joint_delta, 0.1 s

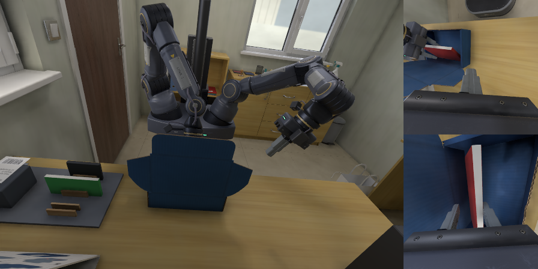R joints -34 45 -5 104 -67 30 -6, 518 -1 104, 50 0 -87, -87 -1 -50, 46. L joints 43 43 61 74 -29 83 10, 522 245 225, -4 -47 -88, 7 88 -47, 0. Torso joints 484. Base. Camera 999 -25 560, -85 8 -53, 2 99 12

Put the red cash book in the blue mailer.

R494501493503491496512532
